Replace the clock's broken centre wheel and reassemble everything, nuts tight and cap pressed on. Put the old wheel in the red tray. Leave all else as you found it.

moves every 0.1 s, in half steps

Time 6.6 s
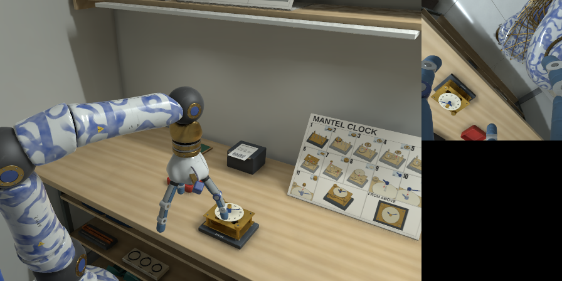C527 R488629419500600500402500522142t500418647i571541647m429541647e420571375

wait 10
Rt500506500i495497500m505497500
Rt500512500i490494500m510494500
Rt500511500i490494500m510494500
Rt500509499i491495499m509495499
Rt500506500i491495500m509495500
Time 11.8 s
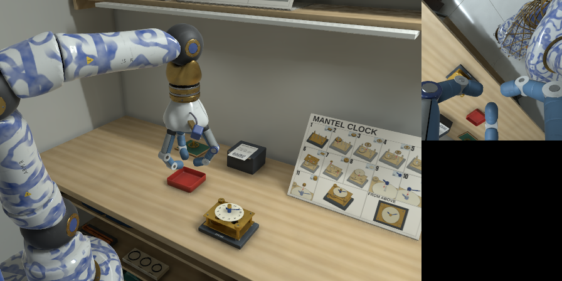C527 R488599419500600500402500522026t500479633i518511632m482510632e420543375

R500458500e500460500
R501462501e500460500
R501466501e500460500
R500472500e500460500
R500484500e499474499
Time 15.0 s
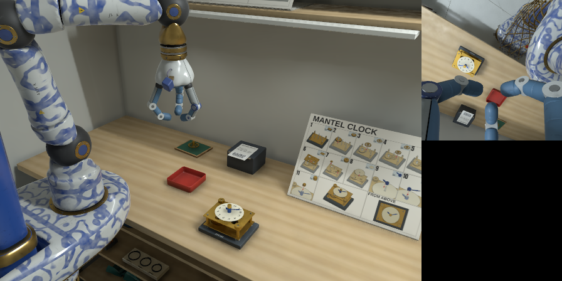C527 R480589456500600500417500555026t500479633i518511632m482510632e401531439

hold
R506502506499502499500
R517506517496506496500e507492527
R533516532493510493500e516486552
R549530545493512490500e528484572
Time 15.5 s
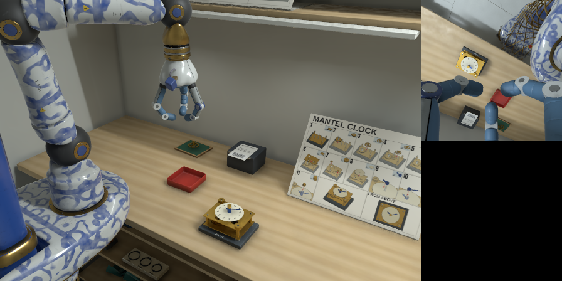C527 R484590459502600497419503558026t500479633i518511632m482510632e402529445

R566550553493516490500e545484586
R575576554491520492500e565490591
R583604550494524494500
R580630542499526496500e600514575
R572646529504526499500e608524556
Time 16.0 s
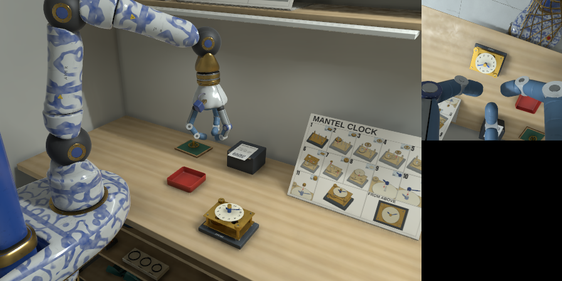C527 R504614473505599490432511572027t500479633i518511632m482510632e422529469

R558656518508528500500e612534534
R543652511510528501500e605538516
R526634505513526501500e589538501
R513606501513522501500e569534492
R506574500508516500500e545526491
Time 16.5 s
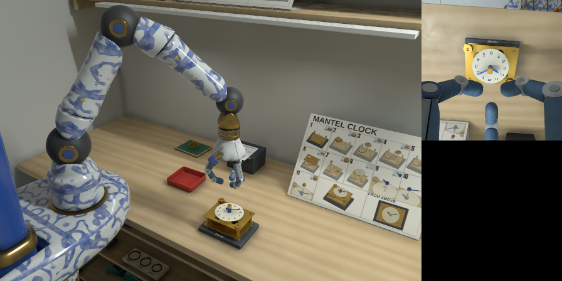C527 R514651476500600498451502587027t500479633i518511632m482510632e449539474

R503538500504508499500
hold
hold
R500500500
hold
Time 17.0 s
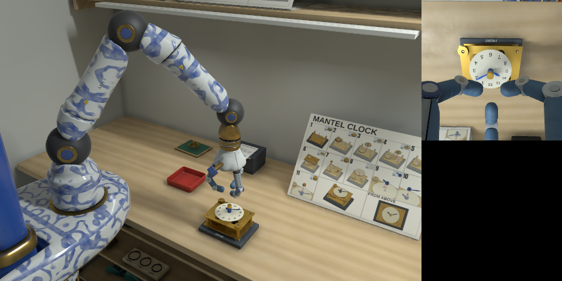C527 R514656476500600500454500589027t500479633i518511632m482510632e452540473

R500506500
R501520499
R503536497
R504542496
R501542499
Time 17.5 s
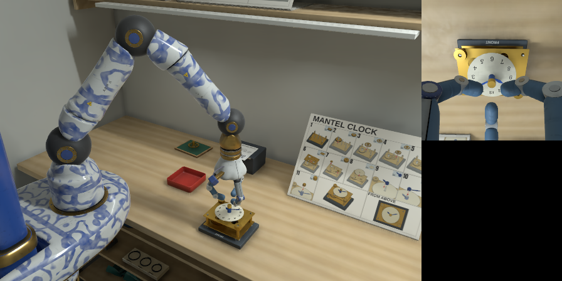C527 R515664475500600500455500589027t500479633i518511632m482510632e456543474

R500540500
R500532500
R500516500
hold
hold
Rt500505500i496498500m504498500
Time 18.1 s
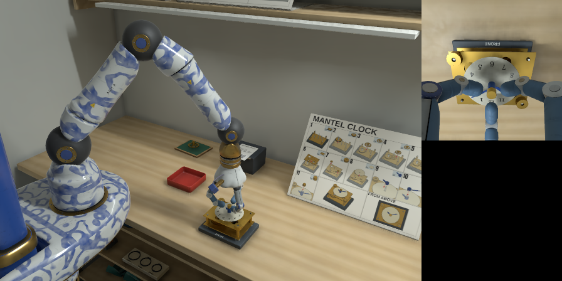C527 R515669476500600500454500589027t500479633i518511632m482510632e460546474

hold
Rt500505500i496497500m504498500
Rt500504500i496497500m504498500
Rt500504500i496497500m504498500
Rt500504500i496498500m504498500
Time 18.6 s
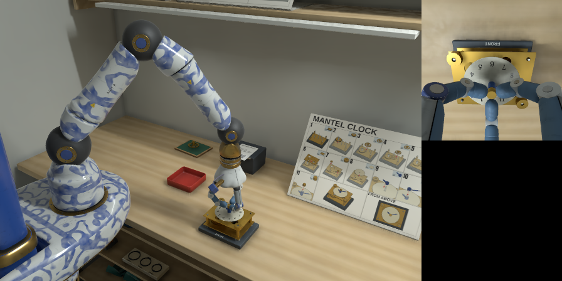C527 R515669476500600500454500589013t500486633i513507633m487507633e460546474

Rt500499500i496498500m504498500
Ri500500499m504498500
Rt500502498i497498498m502499498
Rt500510494i489494491m510494491
Rt500513492i484491487m514492487
Ri485492488
hold
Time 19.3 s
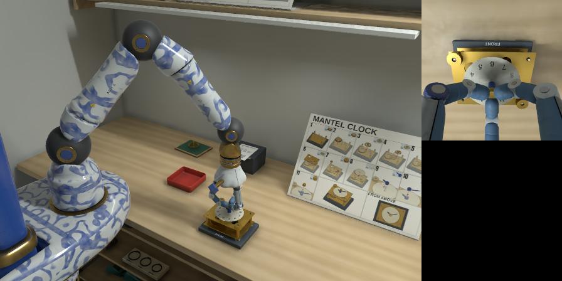C527 R515669475500600500454500589007t500488632i510506632m491506632e460546474

hold
R500496500
R500488500
R499480501t500512492i483490486m516491487
R497476503
R496480513501496501500t500510494i485491488m514492489
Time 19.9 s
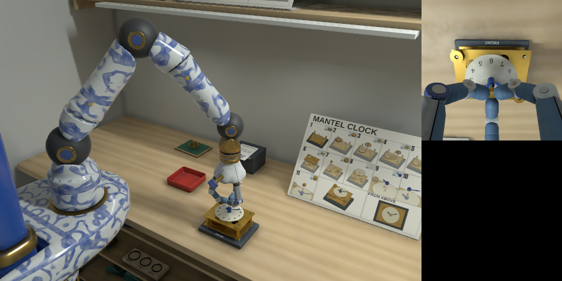C527 R514665476500600500454500589007t500488632i510506632m491506632e458544474

R489488537501488501500t500510493
R481502562500480500500
R474518581500474500500
R471530592500472500500
R470536596500470500500
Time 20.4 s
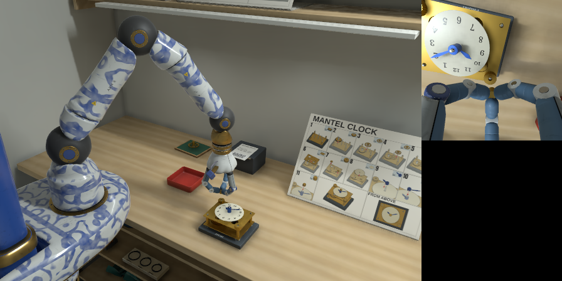C527 R508669495500600500436500577007t500488632i510506632m491506632e456544480

R468540595500470500500
R470542591500472500500t500511492i484491486m515492487
R473546591501472501500
R473550585501472501500
R477550575501476499500t500512491i482490484m517491485
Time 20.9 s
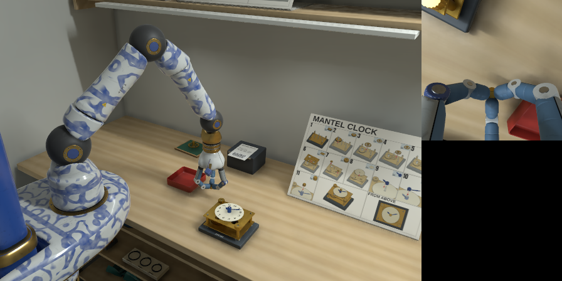C527 R500682519499600499418500558007t500488632i510506632m490506632e459552493

R482546552501484499500t500514490i480489482m519490483
R489540531501490499500t500514489i479489480m520490482
R496530510t500514490i480489481m519490483
R499522501t500510493i484491486m515492488
Ri485491487m514493488
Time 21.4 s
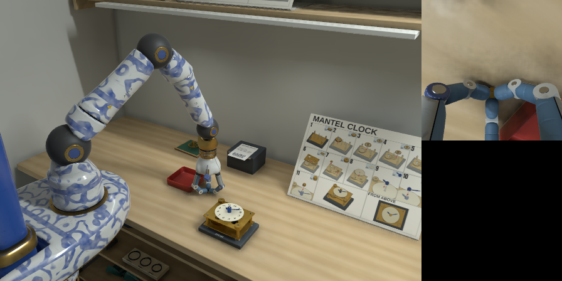C527 R498691525500600500415500552007t500489632i510507632m490506632e462558500

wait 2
R500500500
Rt500508494i486493489m513494490
Rt500504498i494497496m506497497
Rt500499500i500500501m499500500
Ri501500500m499501500
